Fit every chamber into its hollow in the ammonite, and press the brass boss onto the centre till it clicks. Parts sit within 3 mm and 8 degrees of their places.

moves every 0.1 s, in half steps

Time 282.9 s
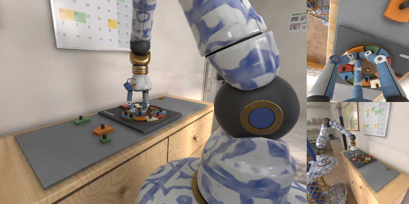C515 R487550396500600500440500580007t500489646i510506646m490506647e502443330

hold
hold
R498500501503500501500
R500504500504500499500
R500508500506500498500
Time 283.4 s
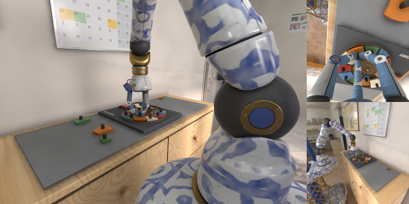C515 R487550397499600501440499580007t500489646i510506646m490506647e502443329

R500510500
R500510500
R502510499
R500508500
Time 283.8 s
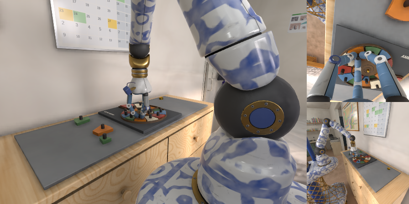C515 R487552397500600503440498580007t500489646i510506646m490506647e502444329

hold
hold
hold
R500500500t500506497i492495496m509495495
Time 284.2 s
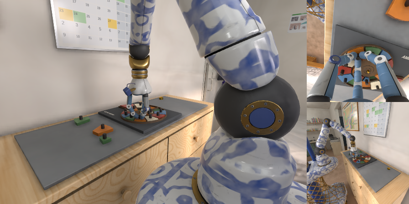C515 R487553397500600503440498580007t500489646i510506646m490506647e501444330

R500502500t500502499i497498499m503498499
Rt500499500i501500500m499500500
Rt500499500i501501500m499501500
Rt500498500i502501500m498501500
Rt500498500m498501500
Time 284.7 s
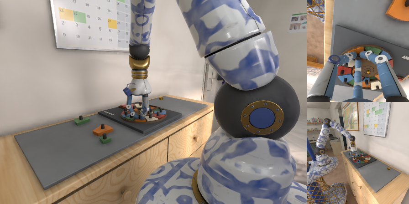C515 R487554397500600503440498580011t500488647i512507647m488507647e501444330

Rt500494500i504502500m495502500
Rt500494500i505503500
R500498500t500494500m497501500
R500486500t500496500i502501500
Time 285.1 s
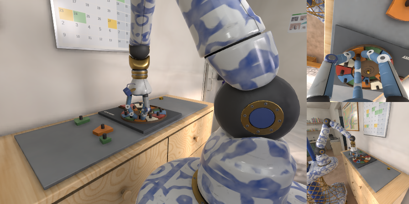C515 R487553397500600503440498580021t500482647i516509647m484509647e501444330

R499474498t500497500i502501500m498501499
R493468490500506500500t500499500i501500500
R486468478499514498500
R471476459497528499500t500501500
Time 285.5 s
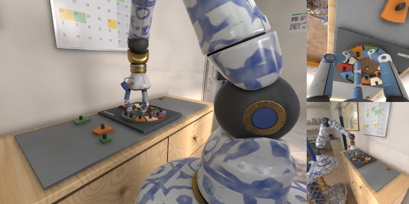C515 R485548395500600503444498583025t500479647i518510647m483509646e504442326

R457486442498540501500e498492458
R443494425498554501500
R432498413498562501500
R431500407497566502500
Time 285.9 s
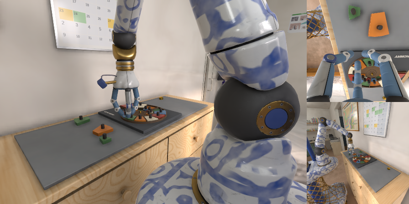C515 R474546380501600502476498597024t500480646i518510647m482510646e503440316

R433500410498564504500
R445500424497554502500
R458500444498540501500
R474502469498524501500e492504477
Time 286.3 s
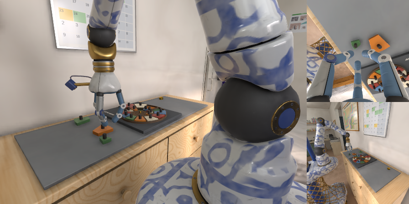C515 R462546364500600501515500599024t500480646i518510647m482510646e503440308

R488504486498512501500
R497504495
R500506500
hold
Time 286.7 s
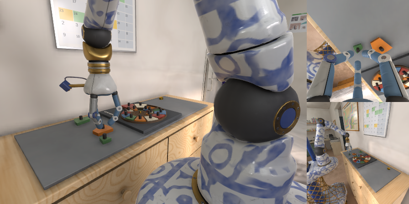C515 R461547362499600500520500598024t500480646i518510647m482510646e501441306

R500502500
hold
hold
R500502500
R501512502
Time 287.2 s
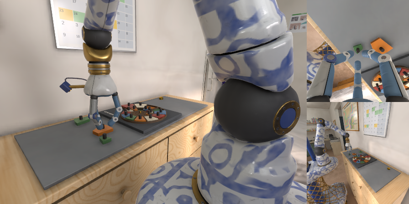C515 R460548362499600500520500598024t500480646i518510647m482510646e501441306

R501522502
R501528502
R500530500
R500528500
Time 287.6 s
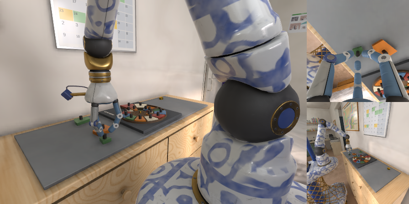C515 R461554362500600500520500598024t500480646i518510647m482510646e498443307

R500524500t500502500i497499500m502499500
R500516500t500505500i495498500m504498500
R500508500
R500504500t500505500i495497500m504498500
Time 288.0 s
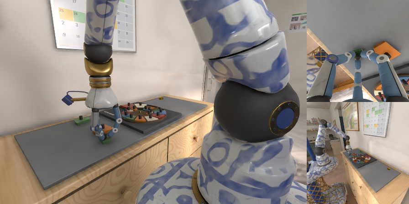C515 R461557362499600500520500598016t500485646i514508647m486508646e495444308

Rt500505500i495497500m504498500
Rt500505500m504498500
Rt500505500i495497500m504498500
Rt500501500i498499499m501499500
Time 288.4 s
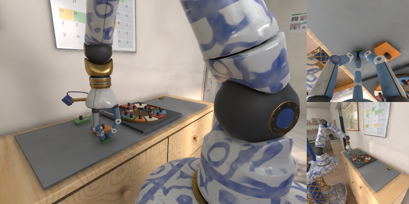C515 R461557362499600500520500598009t500488647i510506648m488507647e495444308

Rt500504497i494496496m505497497
R501498502t500507495i490494493m509495494
R501490502t500509495i489493493m511494493
R501480502i489494494
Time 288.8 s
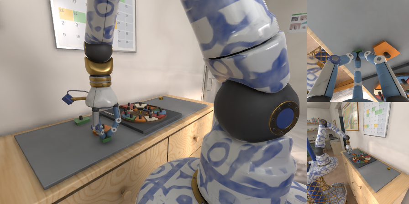C515 R461555362499600500520500598007t500489646i509505646m489506646e496444308

R503466508500494500500
R507454517502484499500
R513450534500466500500
R517454551500450500500
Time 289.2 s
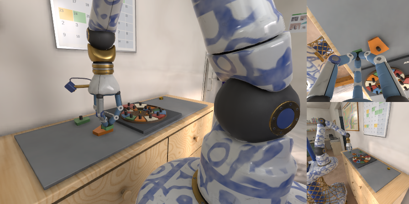C515 R462546367499600500503500600007t500489646i509505646m489506646e501441309

R524470568500434500500
R527484580500422500500e492506546
R530494585499416498500
R529500587502416499500
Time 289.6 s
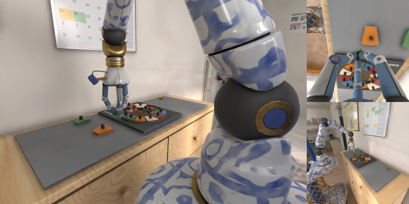C515 R468543384500600499450500587007t500489646i509505646m489506646e501441319

R530500585502416499500
R532500587500416500500
R530500588500416500500
R529500587501416502500
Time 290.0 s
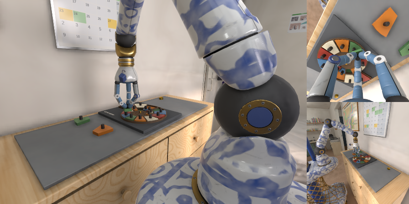C515 R474543402500600499410500543007t500489646i509505646m489506646e500445332

R529500584503416501500
R532500584503414501500e501524559
R530500585500414500500
R528500582500418500500
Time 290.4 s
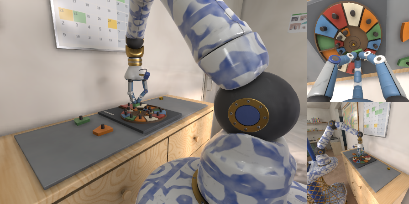C515 R481543420500600500401500484007t500489646i509505646m489506646e500450345

R525504570503432501500
R519510554503446501500
R511520531501468502500
R506528516501484502500
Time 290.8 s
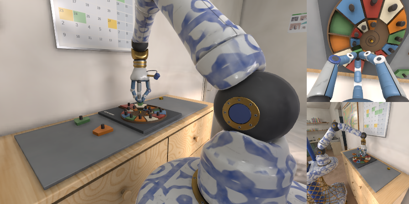C515 R484546429499600500412499453007t500489646i509505646m489506646e503455355

R502526506
R501518502502498499500
R500510500
R499506498
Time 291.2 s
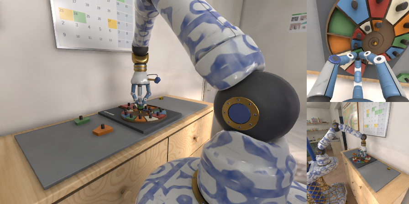C515 R484550430500600501413500451007t500489646i509505646m489506646e502456356

hold
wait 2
R500502500
R500504500498502501500
R500508500
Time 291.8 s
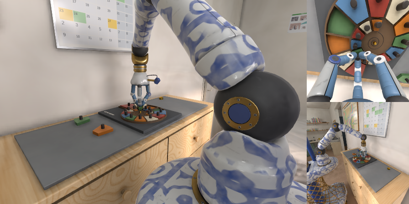C515 R484551430499600501412500452007t500489646i509505646m489506646e502457356

R500510500
R500510500
R502510499
R502508499
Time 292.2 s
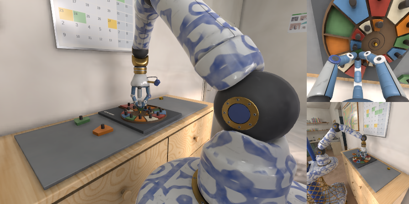C515 R484553430499600500412499452007t500489646i509505646m489506646e502457357

Ri489495494m509494495
hold
hold
R500500500t500504498i495497497m505497497
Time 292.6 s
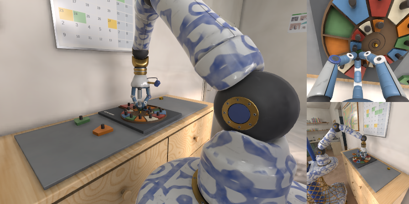C515 R484553430499600500412499452007t500489646i509506646m489506646e502457357

R500502500t500499500i500499500m501500500
Ri501500500m499501500
Rt500498500i501501500m499501500
Rt500498500i502501500m498501500
Rt500497500i503502500m498501500
